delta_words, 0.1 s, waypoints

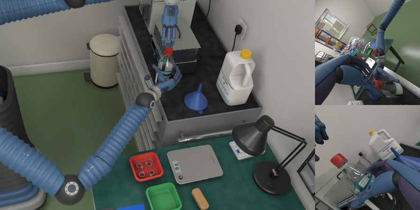R 170 1142 1257, -5 0 100, 100 0 5, 82, tips 14 -10 142, 24 87 143, 5 87 143, -11 88 138. L 150 978 1260, 6 100 -1, 1 1 100, 55, tips 15 -6 144, 23 -76 143, 6 -76 142, -11 -77 138. Camera 2100, 9 74 66, 99 -12 0

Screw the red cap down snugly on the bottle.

R right 0 tipaway 0 open 8t500494499i499507499m500507499r500507500 L left 13 up 12 away 1 tipnear 1 ccw 4 tipright 3 open 1t500500500
